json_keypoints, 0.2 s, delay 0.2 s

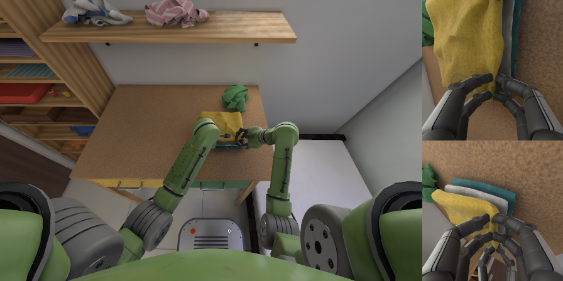R 509 -139 878, 45 46 -77, -88 5 -48, 0, tips 18 -10 144, 18 6 142, -18 5 142, -18 -5 142. L 515 7 872, 48 -4 -88, -88 1 -48, 0, tips 19 9 145, 18 -6 142, -18 -7 144, -18 8 144. Base. Head 0 57. Camera 102 -1 1500, 54 0 -84, 0 -100 0
{"right": {"points": [456.0, -194.1, 970.3, 518.2, -139.9, 882.6, 500.6, -138.9, 873.0], "thumb": [18.5, -9.7, 144.1], "index": [18.4, 5.9, 142.3], "middle": [-18.4, 4.6, 142.4], "ring": [-18.4, -5.1, 142.4]}, "left": {"points": [457.5, 11.5, 977.2, 506.1, 6.7, 867.1, 523.6, 6.5, 876.7], "thumb": [18.6, 9.2, 144.6], "index": [18.4, -6.0, 142.4], "middle": [-18.4, -7.4, 143.9], "ring": [-18.4, 7.8, 144.0]}, "base": [0.0, 0.0, 0.000], "head": [-0.001, 1.000]}

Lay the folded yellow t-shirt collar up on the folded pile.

{"right": {"points": [444.9, -195.5, 962.0, 507.0, -141.3, 874.2, 489.4, -140.3, 864.7], "thumb": [18.5, 10.3, 133.0], "index": [18.4, -18.4, 127.8], "middle": [-18.4, -20.1, 127.0], "ring": [-18.4, 20.0, 127.1]}, "left": {"points": [446.2, 12.4, 969.1, 494.6, 7.7, 859.0, 512.2, 7.5, 868.5], "thumb": [18.6, -11.4, 133.0], "index": [18.4, 20.3, 126.8], "middle": [-18.4, 21.6, 126.1], "ring": [-18.4, -21.2, 126.5]}, "base": [0.0, -0.1, 0.000]}
